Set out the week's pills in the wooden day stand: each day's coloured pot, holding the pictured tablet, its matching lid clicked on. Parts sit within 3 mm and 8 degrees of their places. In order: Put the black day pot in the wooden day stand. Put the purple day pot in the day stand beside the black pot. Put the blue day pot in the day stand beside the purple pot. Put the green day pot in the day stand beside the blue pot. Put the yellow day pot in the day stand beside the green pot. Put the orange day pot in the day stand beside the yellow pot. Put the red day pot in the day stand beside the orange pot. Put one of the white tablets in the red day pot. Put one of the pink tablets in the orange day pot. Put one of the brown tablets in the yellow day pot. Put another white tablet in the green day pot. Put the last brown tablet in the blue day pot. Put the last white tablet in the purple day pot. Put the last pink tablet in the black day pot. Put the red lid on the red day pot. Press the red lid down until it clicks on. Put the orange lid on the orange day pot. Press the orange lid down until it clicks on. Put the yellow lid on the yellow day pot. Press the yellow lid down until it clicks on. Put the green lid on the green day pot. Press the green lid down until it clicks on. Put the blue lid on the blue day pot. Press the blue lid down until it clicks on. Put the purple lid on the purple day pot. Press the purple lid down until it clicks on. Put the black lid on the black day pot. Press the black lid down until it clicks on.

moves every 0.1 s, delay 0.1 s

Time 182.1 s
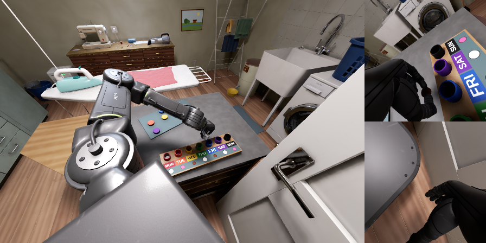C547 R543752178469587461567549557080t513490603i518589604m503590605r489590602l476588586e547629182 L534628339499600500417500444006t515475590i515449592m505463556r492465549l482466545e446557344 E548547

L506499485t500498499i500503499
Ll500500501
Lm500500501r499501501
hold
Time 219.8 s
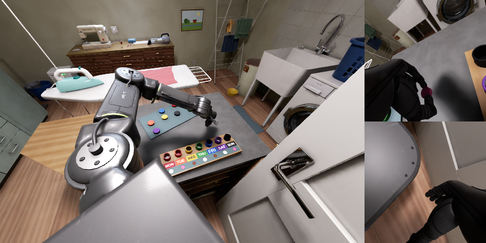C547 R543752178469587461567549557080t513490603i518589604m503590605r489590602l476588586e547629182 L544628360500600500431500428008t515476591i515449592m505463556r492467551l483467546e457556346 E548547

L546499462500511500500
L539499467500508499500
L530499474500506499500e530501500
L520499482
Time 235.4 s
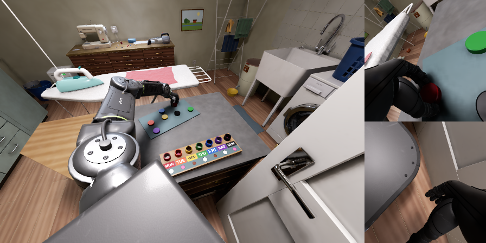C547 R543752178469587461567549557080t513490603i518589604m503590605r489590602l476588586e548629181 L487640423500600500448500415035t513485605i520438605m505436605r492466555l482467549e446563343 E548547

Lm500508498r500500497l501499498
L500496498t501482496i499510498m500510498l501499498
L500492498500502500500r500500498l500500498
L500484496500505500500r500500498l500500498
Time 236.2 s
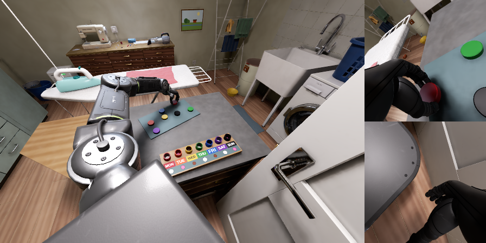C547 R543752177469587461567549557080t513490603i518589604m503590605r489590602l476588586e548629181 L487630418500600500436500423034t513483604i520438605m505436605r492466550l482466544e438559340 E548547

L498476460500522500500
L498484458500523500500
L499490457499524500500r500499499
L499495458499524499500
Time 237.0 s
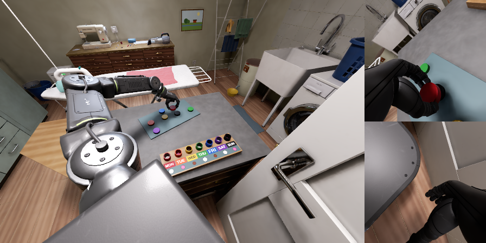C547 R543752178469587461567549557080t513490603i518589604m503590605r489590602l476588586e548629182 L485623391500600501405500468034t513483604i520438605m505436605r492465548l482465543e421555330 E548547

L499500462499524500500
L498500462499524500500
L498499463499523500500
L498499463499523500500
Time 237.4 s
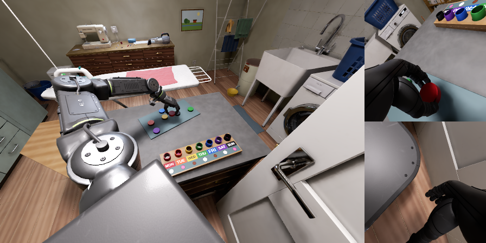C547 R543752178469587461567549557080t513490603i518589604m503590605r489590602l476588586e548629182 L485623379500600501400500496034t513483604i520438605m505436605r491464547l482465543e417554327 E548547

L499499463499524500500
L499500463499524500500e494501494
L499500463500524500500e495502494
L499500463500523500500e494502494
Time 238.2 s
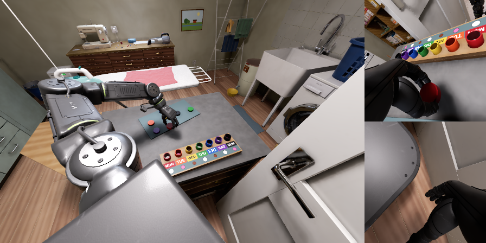C547 R543752178469587461567549557080t513490603i518589604m503590605r489590602l476588586e548629182 L484623354500600501414500550034t513483604i520438605m505436605r491464547l482465543e413554323 E548547

L499500460500523500500
L498499458499524500500
L498499457499524501500
L498499455499523501500
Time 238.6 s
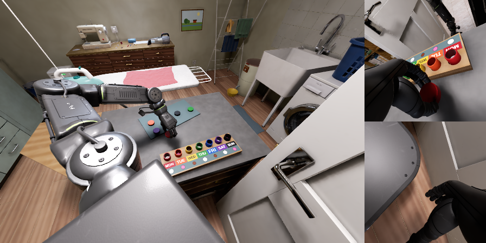C547 R543752178469587461567549557080t513490603i518589604m503590605r489590602l476588586e548629182 L483624338500600501434500575034t513483604i520438605m505436605r491464547l482465543e412553321 E548547

L498499453500522500500
L499499454499521500500
L499499457499518500500e498502497
L499500465499514500500
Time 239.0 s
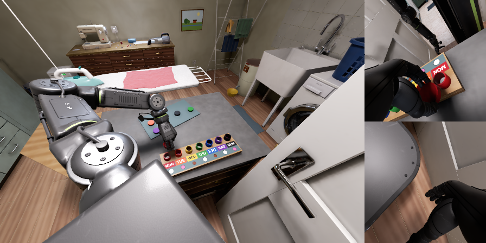C547 R543752178469587461567549557080t513490603i518589604m503590605r489590602l476588586e548629182 L483623324500600500452500588034t513483604i520438605m505436605r491464547l482465543e411553320 E548547

L499500474500510500500
L499500484
L500499491
L500499496499501500500
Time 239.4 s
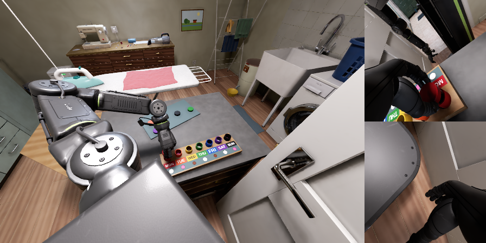C547 R543752178469587461567549557080t513490603i518589604m503590605r489590602l476588586e548629181 L482623317500600501460499592034t513483604i520438605m505436605r491464547l482465543e410553320 E548547

hold
hold
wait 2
L501500500
hold
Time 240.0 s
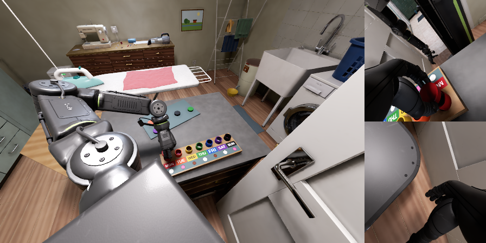C547 R543752178469587461567549557080t513490603i518589604m503590605r489590602l476588586e548629181 L482623317500600500461500592034t513483604i520438605m505436605r491464547l482465543e411553320 E548547

L500500500
L500500500
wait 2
L501505499
L501511500
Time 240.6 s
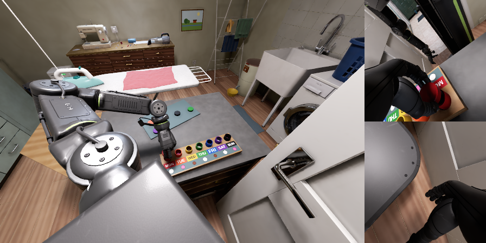C547 R543752178469587461567549557080t513490603i518589604m503590605r489590602l476588586e548629181 L482624317500600500460500592034t513483604i520438605m505436605r491464547l482465543e411553320 E548547

L501514500
L500514499
L500512499
L500510499
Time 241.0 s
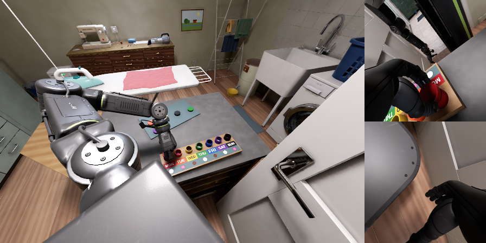C547 R543752178469587461567549557080t513490603i518589604m503590605r489590602l476588586e548629181 L482629317500600500460500592034t513483604i520438605m505436605r491464547l482465543e412554322 E548547

L500508499
L500506499
hold
hold
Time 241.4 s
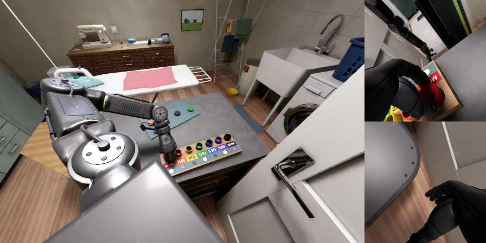C547 R543752178469587461567549557080t513490603i518589604m503590605r489590602l476588586e548629181 L482631317500600500461500592034t513483604i520438605m505436605r491464547l482465543e413554323 E548547

hold
Lt501491499i499505500m500505499
Lt501500500i500500501m500501500
Lt500501500i500499500m500499500
Lt500501500i500498500m500498500
L500500500t500501500i500498499m500497500
Lt500502500i500497500m500497500
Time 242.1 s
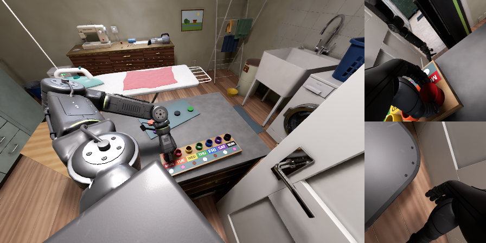C547 R543752178469587461567549557080t513490603i518589604m503590605r489590602l476588586e548629181 L482631317500600500461500592038t513486605i520436605m505435605r491464547l482465543e413554323 E548547

Lt500503500i500497500m500497500
Lt500503500i500498500m500499500r500500501l500500501
Lr500501503l500501503
Lr501503504l501502504
Lr500501505l500501504
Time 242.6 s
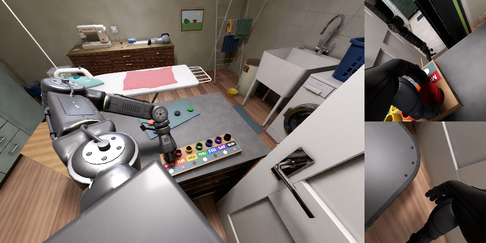C547 R543752178469587461567549557080t513490603i518589604m503590605r489590602l476588586e548629181 L482631318500600500460500592044t513489605i520433605m505432605r491466550l482466545e413554323 E548547

L500499499
L500496499r500500502l500500502
L500492499r500500502
L500489499l500500501
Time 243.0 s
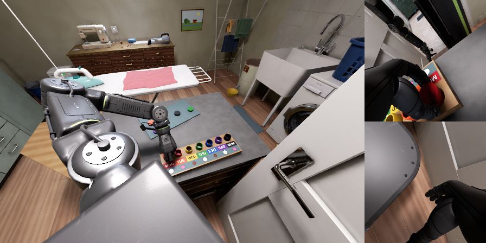C547 R543752178469587461567549557080t513490603i518589604m503590605r489590602l476588586e548629181 L482630318500600500460500592044t513489605i520433605m505432605r492466554l482467548e413554322 E548547

L500488499r500500502l500500501
L501489499t500495500i500505500m500505500l501500501
L501491498
L501494498t500495500i500505500m500505500
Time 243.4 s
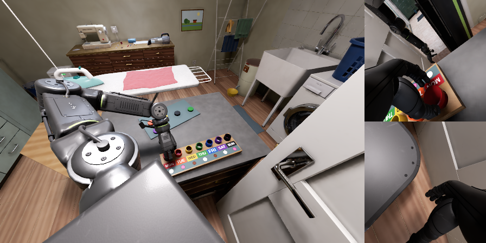C547 R543752178469587461567549557080t513490603i518589604m503590605r489590602l476588586e548629181 L482626317500600500461500592036t513485605i520437605m505436605r492466555l482467550e412553321 E548547

L500496499t500495500i499505500m500505500
Li500505500m500505500
L500500499t500496500i500505500m500505500
L500502499t500495500i500504500m500505500
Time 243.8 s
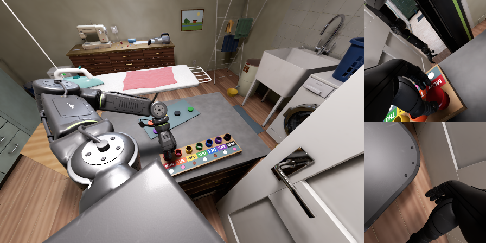C547 R543752178469587461567549557080t513490603i518589604m503590605r489590602l476588586e548629181 L482626317500600500460500592027t513481605i520442605m505442605r492466555l482467550e411553321 E548547

L500503499t500495500i500505500m500505500
L500504499t500495500i500505500m500505500
L500504499t500495500i500505500m500505500
L500505499t499495500i500505500m500505500
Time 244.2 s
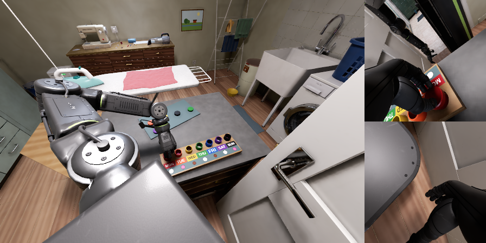C547 R543752178469587461567549557080t513490603i518589604m503590605r489590602l476588586e548629181 L482627317500600500460500592014t513475605i520449605m505448605r492466555l482467550e412553321 E548547

L501506499t499495500i500505500m500505500
L501507499t500495500i500505500m500505500
L500508500t500494500i500505500m500505500
L500511500t500493500i500506500m500505500
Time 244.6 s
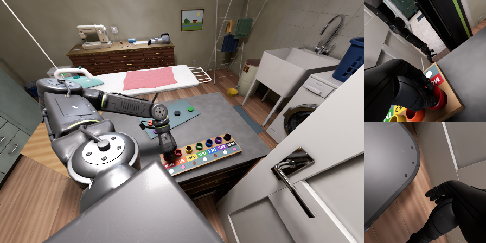C547 R543752178469587461567549557080t513490603i518589604m503590605r489590602l476588586e548629182 L482629317500600500460500592007t513473606i520453606m505454605r492466555l482467550e412553322 E548547

L500512501t500491499m500504500
L500514501500500500500t499493498i499503499m500502499
L500515501t499488496i498506498m500505498r500500498l500500499
L500501502t500482492i497509496m499508496l500500498
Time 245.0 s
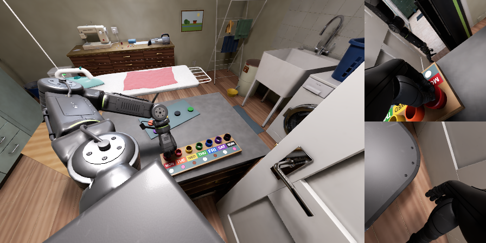C547 R543752179469587462567548557080t513490603i518589604m503590605r489590602l476588586e548629183 L482629318499600501460499592000t514467605i520458606m505460604r492466555l482467549e413553323 E548547

Lt500479492i497510496r500500497
Ll501500498
L501500499500500500500r500500498l501500498
Lt502485493r500500498
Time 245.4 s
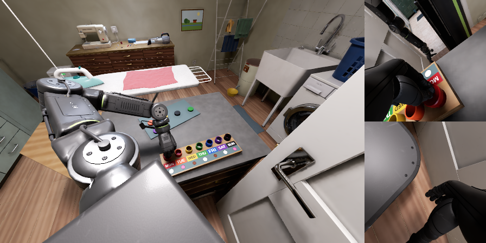C547 R543752178469587461567549557080t513490603i518589604m503590605r489590602l476588586e548629181 L482629318500600500460500592000t513462604i520458605m504462603r492467552l483467547e412553322 E548547

R500499500 Lr500500498l500500498
L501499500t502486494i498508496r500500498l500500498
L501493500t500495498i499504499m501500501r500500498
L501487499t500499499i500502499m501498501r500499498l500499498
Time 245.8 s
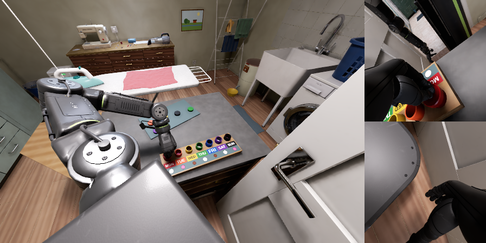C547 R543752178469587461567549557080t513490603i518589604m503590605r489590602l476588586e549629181 L482628318499600500460500592000t513462604i520458606m504461604r492467550l482467545e412553322 E548547

L500482499r500499499l500499500
L500483499r500498500
L500489499r500499501l500500502
Lt499497499
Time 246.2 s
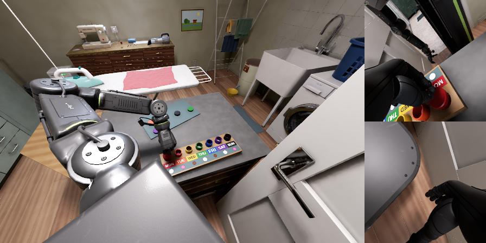C547 R543752178469587461567549557080t513490603i518589604m503590605r489590602l476588586e549629181 L482623318500600500460500592000t513464604i521458605m505460604r492465549l482466545e411552320 E548547

Lr500500501
hold
hold
L498499503500499500500t499498499i499501500m500499501r500500501
L495499509500497500500t499507500i502493501m500490502r500500502l500500501
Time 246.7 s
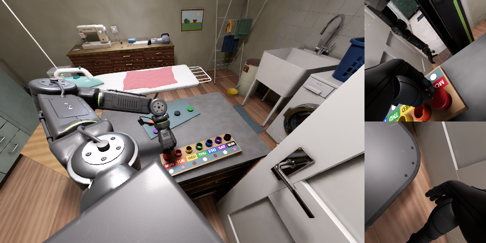C547 R543752178469587461567549557080t513490603i518589604m503590605r489590602l476588586e549629181 L482622318500600500460500592000t513464604i521457606m505460604r492465550l482466546e411552320 E548547

L490500519500493500500t499521501i501482501m500477502r500501504l501501502
L486500528500489500500t499527500i501473500m500475501r500501504l500501503
L481500537500485500500i500483500m500481500
L478500543500481500500i498489498m500490499
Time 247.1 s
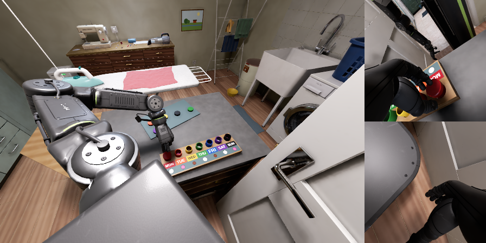C547 R543752178469587461567549557080t513490603i518589604m503590605r489590602l476588586e549629181 L478623327500600500450500587041t512488604i522434606m505435606r492466555l482467549e409552317 E548547

L477500545501478500500t500504500i498496499l500500501
L477499544501477500500e492501491
L478499543501477500500t500500501e494503492
L479499542501477500500
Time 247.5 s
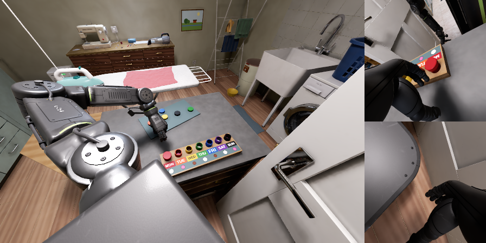C547 R543752178469587461567549557080t513490603i518589604m503590605r489590602l476588586e548629181 L470623343500600500429501570049t512492604i520430605m505431605r492466555l482467549e406552314 E548547

L479500541501477500500
L479500541501477501500
L479500542501477501500
L479501542500477500500
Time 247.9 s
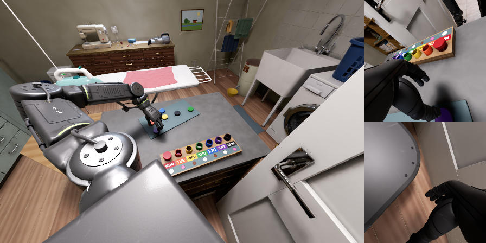C547 R543752178469587461567549557080t513490603i518589604m503590605r489590602l476588586e548629181 L461623359500600500410500544048t512491605i520430605m505431605r492466555l482467549e406552314 E548547

L478505544501477500500
L478510544501478500500
L480517539501480501500
L484521531501484501500
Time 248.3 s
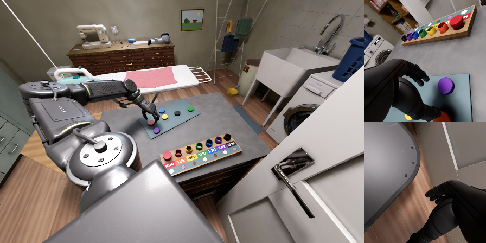C547 R543752178469587461567549557080t513490603i518589604m503590605r489590602l476588586e548629181 L454627374501600499402501520048t512491605i520430605m505431605r492466555l482467549e409553318 E548547

L490520520501489501500
L495516510501493501500
L498510503
hold
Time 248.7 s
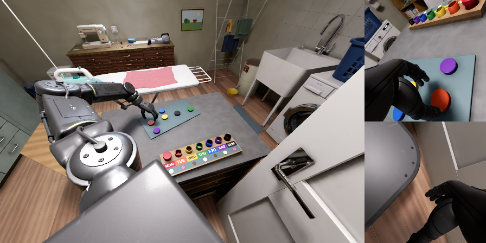C547 R543752178469587461567549557080t513490603i518589604m503590605r489590602l476588586e548629181 L452632378500600500401500512048t512491605i520430605m505431605r492466555l482467549e412554321 E548547

L500501499
hold
hold
L500504499
L499510498
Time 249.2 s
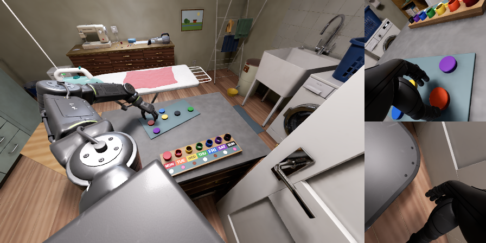C547 R543752178469587461567549557080t513490603i518589604m503590605r489590602l476588586e548629181 L452633378500600500401500512048t512491605i520430605m505431605r492466555l482467550e412554321 E548547

L499514498
L500516499
L501513499
L500510499
